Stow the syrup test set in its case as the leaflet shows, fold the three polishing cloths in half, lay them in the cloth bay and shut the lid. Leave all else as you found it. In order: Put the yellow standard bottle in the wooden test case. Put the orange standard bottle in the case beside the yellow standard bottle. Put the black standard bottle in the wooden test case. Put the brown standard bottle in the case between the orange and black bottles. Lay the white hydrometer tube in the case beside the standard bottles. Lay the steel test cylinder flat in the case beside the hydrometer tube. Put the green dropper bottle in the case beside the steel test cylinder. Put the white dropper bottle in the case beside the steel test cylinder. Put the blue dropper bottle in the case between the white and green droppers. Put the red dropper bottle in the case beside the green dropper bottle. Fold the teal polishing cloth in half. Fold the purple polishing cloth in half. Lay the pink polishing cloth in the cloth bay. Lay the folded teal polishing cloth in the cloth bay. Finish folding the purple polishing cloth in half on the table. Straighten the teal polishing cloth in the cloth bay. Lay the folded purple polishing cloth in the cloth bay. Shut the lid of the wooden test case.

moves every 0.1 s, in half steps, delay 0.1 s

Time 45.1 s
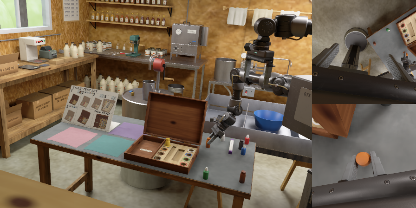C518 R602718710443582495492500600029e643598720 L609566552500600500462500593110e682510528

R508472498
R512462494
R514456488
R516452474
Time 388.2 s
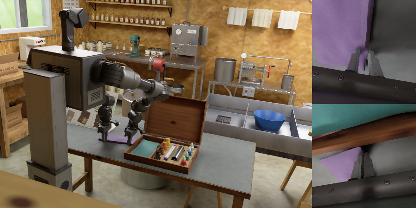C518 R467726703484598510466504406003e513616665 L425726712498600504465504406020e384622737

L502502506500500500496
L503502508
L503502508500500500495
L505502511
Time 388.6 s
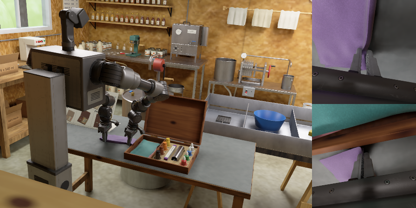C518 R467726703484598510466504406003e513616665 L425726713498600504465504406012e384622737

L504502510501498502497
hold
L499502503500500500500
hold
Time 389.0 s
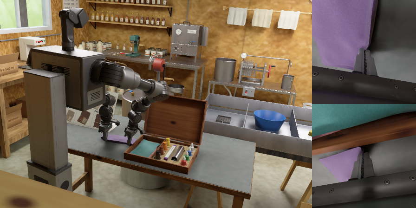C518 R467726703484598510466504406003e513616665 L426726714498600505466504406003e384622737

hold
hold
R502500499498500501500 L499498503
R502494499498498501500 L499492503498498501500
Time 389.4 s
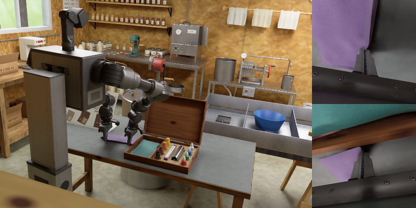C518 R467726703484598510466504406003e513616665 L426726714499600505465504406003e384622737

R503484501 L501482502498496501500
R503474501497496499500 L501472502498494501500
R501464502497494499500 L498464501498494501500
R501460502497492502500 L498460501497494502500
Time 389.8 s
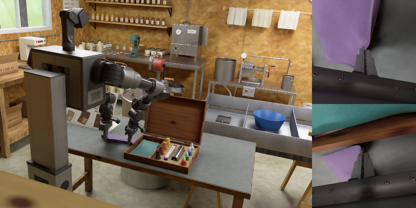C518 R468722703483598508468502405002e514614665 L426722715498600504468503405002e384620739

R501458502497494502500 L499458503497494502500
R501458502497494502500 L501458502497494502500
R499454503e506460510 L502456503e501466513
R501452502e509460506 L500452504498498501500
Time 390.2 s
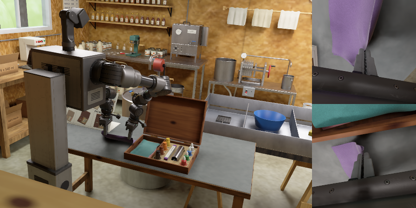C518 R468714703481598506472500404002e516608666 L426714715497600501472500404002e383615741

R501450502 L499450503
R500450500 L499450503
R501450502 L499450503e509454511
R503450501 L502450503501502502500e515442509
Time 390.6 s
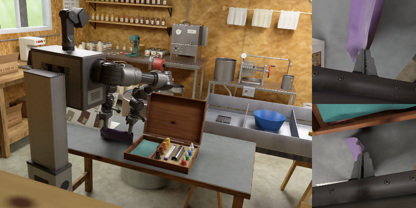C518 R468704704481598506472500404002e518601666 L426704716497600501472500404002e383608744

R503448501499502498500 L503450505501504502500e514444508
R502450499500504500500 L503450505499504503500
R504450500500506500500 L504450507499504503500
R504452500498506501500 L508450509500506500500e509450504
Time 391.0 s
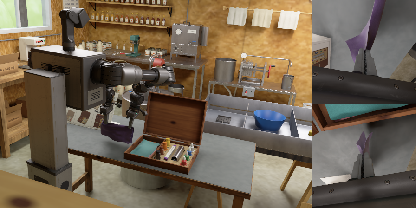C518 R468694704482598506470500404002e520594666 L427694717496600501470500405002e385598746

R506454501498506501500 L508456509500506500500e513442501
R504462500500506500500 L507462507501506502500e513448499
R503472498 L506472506
R504482500500502500500 L503482505
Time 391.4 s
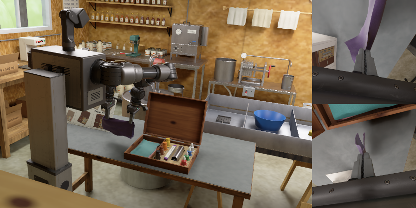C518 R469685704482598507466500406002e523588664 L428685718495600502466500406002e387588746

L501492502498502501500
hold
L500500500500500500500
hold
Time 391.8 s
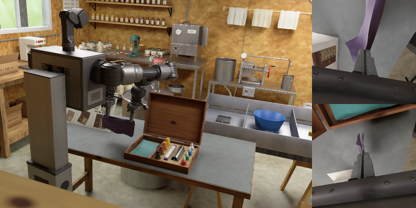C518 R470683704481598507466500406002e523586664 L429684719495600501465500406002e387586746

R499500498
hold
hold
hold
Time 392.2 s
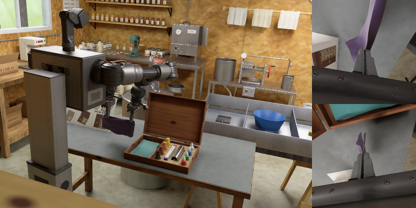C518 R470684704482598507466500406002e523586664 L429684719495600502466500406002e387586746

hold
hold
hold
hold
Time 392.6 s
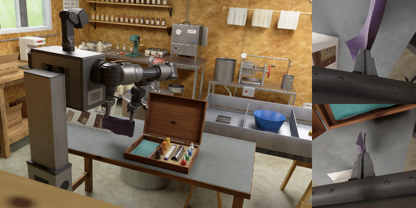C518 R470684704482598507466500406002e523586664 L429684719495600502466500406002e387586746

hold
hold
hold
hold
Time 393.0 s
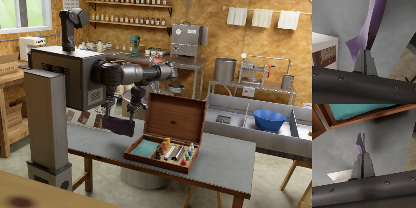C518 R469684704482598507466500406002e523586664 L429684719495600502466500406002e387586746

hold
hold
hold
B500500499
B500500493
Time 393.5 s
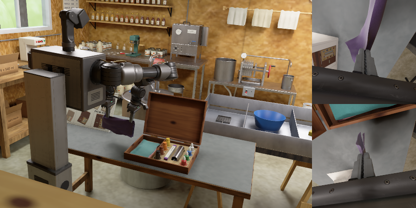C518 R470684704482598507466500406002e523586664 L429684719495600502466500406002e387586746

B500500482
B500500468
R505500497 B500500455
R505500497500502500500 B500500444
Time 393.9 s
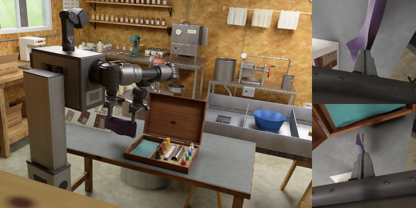C518 R474684699482598508460500408002e525586657 L435684716496600502460500408002e393586746

L503500498 B500500436
R500498497 B500500429
L499500499500502500500 B500500424
B500500421
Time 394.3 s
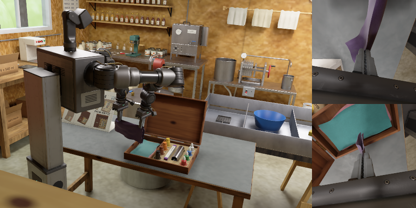C518 R487684683484598510445500416002e530586632 L450684707496600503446500416002e416586743

R500500497 B500500420
B500500421
B500500426
B500500432
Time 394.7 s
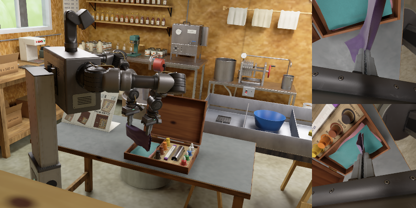C518 R500684654487598515426500433002e529586598 L471684687496600504425500433002e444586733

B500500439
B500500448
R499500502 B500500459
R501500503 B500500472
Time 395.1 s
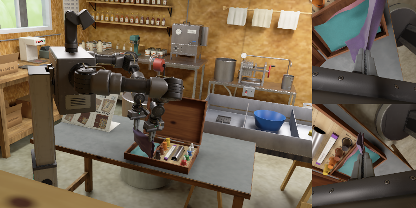C518 R504684635490598517415500447002e523586572 L481684672497600504415500447003e463586720

R501500504 L499500504 B500500485
R498498506 L498500506
hold
hold
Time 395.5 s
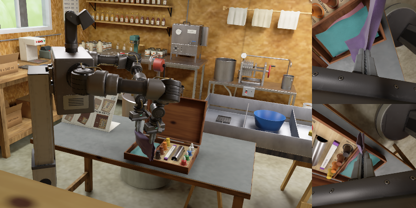C518 R505683630490598517413500450002e520587565 L483684668497600504413500450003e469586716

hold
hold
hold
hold
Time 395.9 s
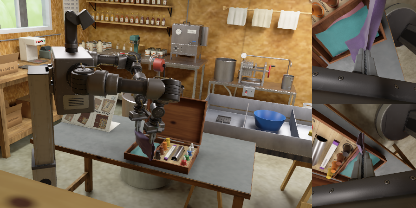C518 R504683631490598517413500450002e520586566 L483684668497600504413500450003e468586716

hold
hold
R499500502500502500500 L501500503500502500500
R499500504500504500500 L504498506500504500500
